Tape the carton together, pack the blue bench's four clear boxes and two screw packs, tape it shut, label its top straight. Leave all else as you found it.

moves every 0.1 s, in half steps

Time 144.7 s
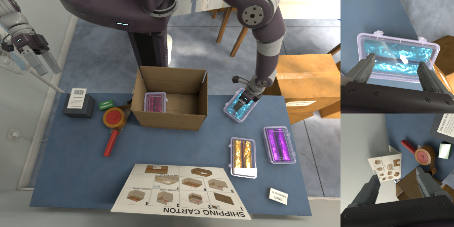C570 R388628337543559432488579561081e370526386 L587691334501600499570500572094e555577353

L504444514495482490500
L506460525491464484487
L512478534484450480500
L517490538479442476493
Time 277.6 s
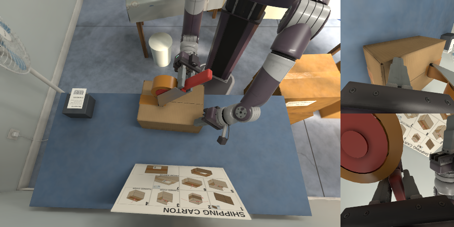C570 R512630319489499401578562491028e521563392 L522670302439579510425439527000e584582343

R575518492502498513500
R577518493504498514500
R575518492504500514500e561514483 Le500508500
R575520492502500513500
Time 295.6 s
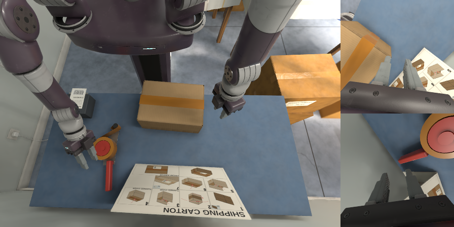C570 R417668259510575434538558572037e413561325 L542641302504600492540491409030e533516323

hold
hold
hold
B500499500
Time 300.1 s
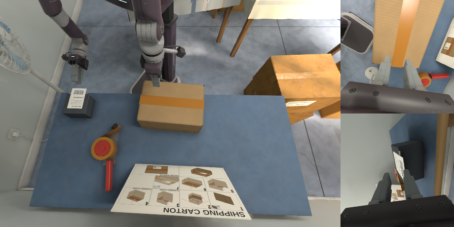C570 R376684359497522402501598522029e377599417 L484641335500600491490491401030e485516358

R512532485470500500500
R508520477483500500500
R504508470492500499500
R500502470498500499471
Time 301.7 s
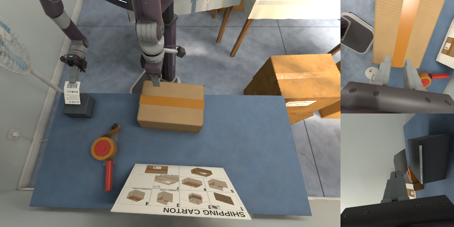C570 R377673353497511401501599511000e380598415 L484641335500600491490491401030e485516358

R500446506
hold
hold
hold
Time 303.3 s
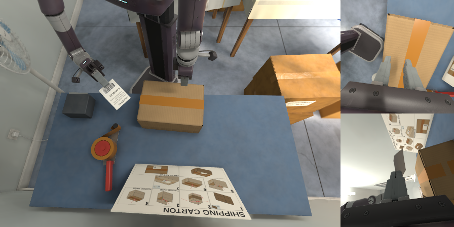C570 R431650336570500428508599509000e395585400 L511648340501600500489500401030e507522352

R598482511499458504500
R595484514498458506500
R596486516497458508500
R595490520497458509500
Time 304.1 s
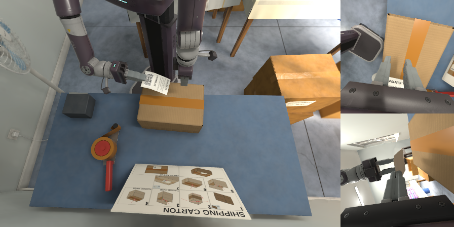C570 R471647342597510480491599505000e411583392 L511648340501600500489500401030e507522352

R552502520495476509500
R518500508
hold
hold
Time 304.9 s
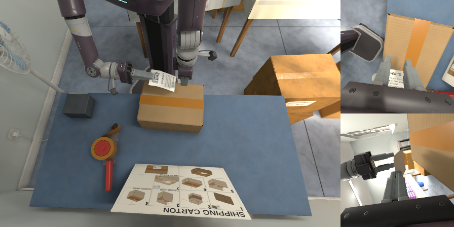C570 R478647345599513490487599502000e415584391 L511648340501600500489500401030e507522352

hold
hold
R504514501499500504500 L491514501
R506532500500500506500 L483532500
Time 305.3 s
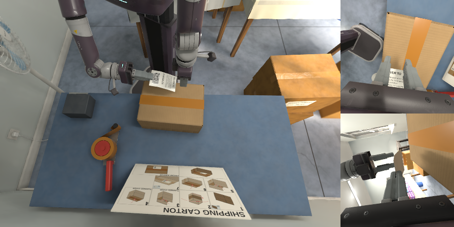C570 R479649345598515490485599501000e415585391 L510650340501600500489500401030e507523351

R507540498500500506500 L478538501
R504540499500500506500 L478536501
R504538501500500506500 L475534504
R504536501500502506500 L472530507
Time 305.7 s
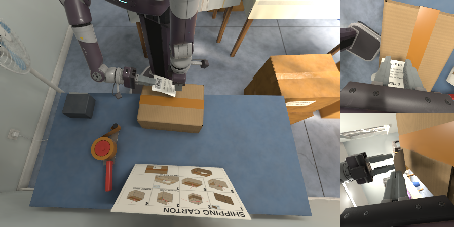C570 R480658344598519491481598502000e416591391 L505658339500600500489500401030e504531349

R499528502500502506500 L474528508
R497520503501500504500 L475528506
R495518502501500504500 L479528505
R496518501 L484528503
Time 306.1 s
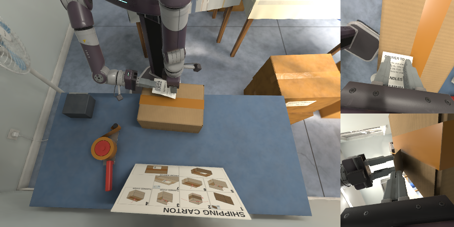C570 R479663344597523490477597502000e417595391 L500665340501600500489500401030e499537345

R495518502499500502500 L488528504
R496518505501500504500 L490526505
R494516504 L490526503
R495514502 L493524502
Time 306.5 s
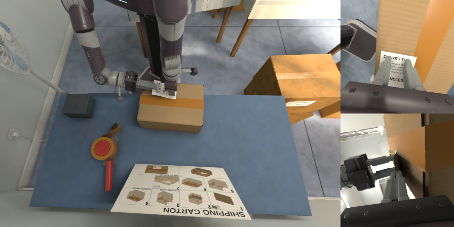C570 R478667344596525491476597502000e416598392 L498671340501600500489500401030e498544343

R497510503499500502500 L495514502
Le487518574
Le489518574
Le489516574
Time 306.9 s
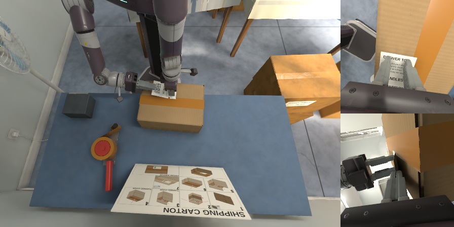C570 R478668344596525490475597502000e416599392 L498671340501600500489500401030e497545342

R502498501500500500500
hold
R502498501500500500514
R502496501 L495508502
R499492502 L493508502499500502500
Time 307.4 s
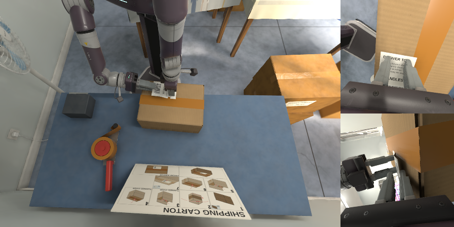C570 R478668344596525490475597503015e416599392 L498671340501600500489500401030e497545342

R497490501
R493490502 L492508504
R478494503
R463496504 L493506502
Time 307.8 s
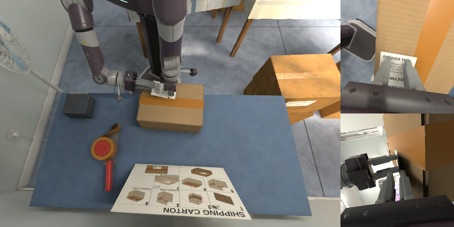C570 R478667344596525491475597503014e415597391 L497671340500600500489501401030e497545342

R450494504 L493492502497498501500
R449492506499500502500 L484480503
R440478509500500506500 L473476505
R430464512501500509535 L464484506
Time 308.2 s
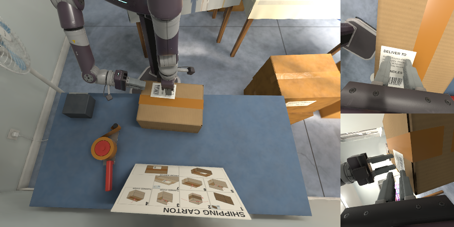C570 R467666345596526490474596503014e408592391 L494669340500600500489500401030e494542343

R428450511500498511500 L466498507
R431442510500498511540 L472510507
R433438509500498511540 L486518504
R440440509500498511540 L495520502
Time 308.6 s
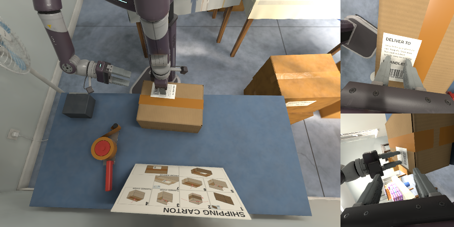C570 R452655346594533490467594503068e400576392 L488670342500600500489500401030e489543343

R461460508 L499514504
L497504503
L488490504
L473476505
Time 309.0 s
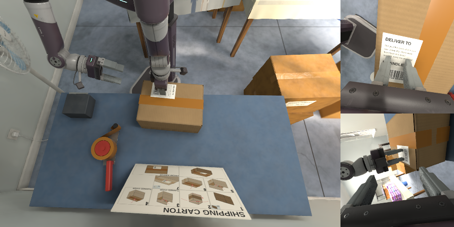C570 R446648347592537491463593503094e397571392 L487671342500600500490500401030e487544342

L458478506
L451496508
L466516507
L488524504
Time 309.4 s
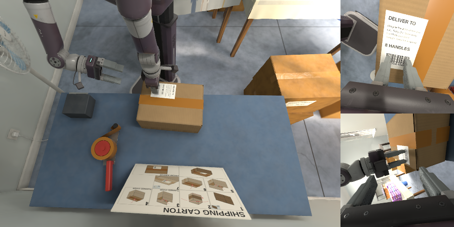C570 R446648347593537491463593503094e397570392 L478670343500600500490500401030e479543343

L500518500
L502502501
L502482501
L506456502500500500518
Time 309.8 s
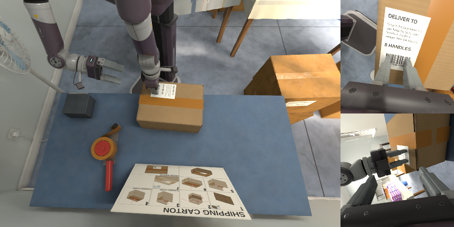C570 R446648347592537491463593503094e397571392 L478670342500600500490500401030e479543343

L516432501
L527418501500500500540
L536412500500500500523
L541412497500500500524
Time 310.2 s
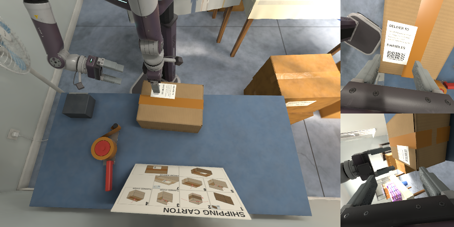C570 R446648347593537491463593503094e397571392 L483654342500600499490499401071e485528351

L543412498
L541416497
L525446500
L509480503
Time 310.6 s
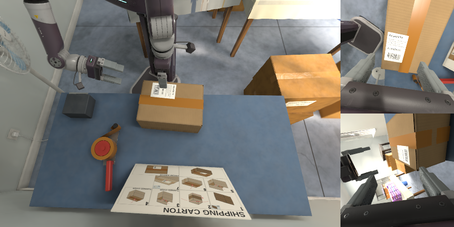C570 R446648347593537491463593503094e397571392 L491638341499600499490499401094e491514361

L501496503501500498500
hold
hold
hold
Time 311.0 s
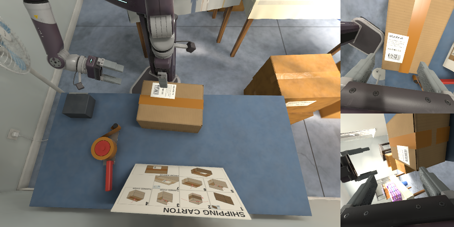C570 R446648347592537491463593503094e397571392 L491638341500600500490500401094e491514361

hold
hold
hold
hold
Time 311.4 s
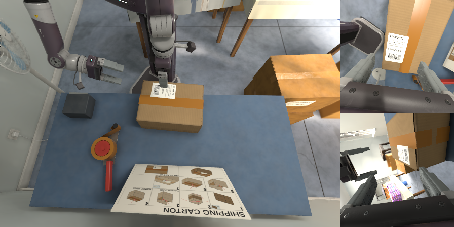C570 R446648347592537491463593503094e397571392 L491638341500600500490500401094e491514361

hold
hold
hold
hold
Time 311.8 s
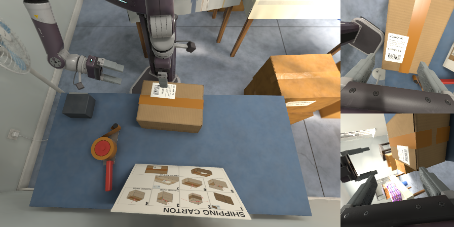C570 R446648347592537491463593503094e397571392 L491638341500600500490500401094e491514361

hold
hold
hold
hold
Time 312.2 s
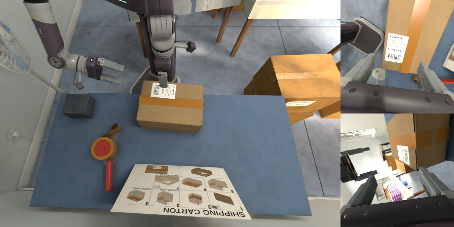C570 R446648347592537491463593503094e397571392 L491638341500600500490500401094e491514361

done
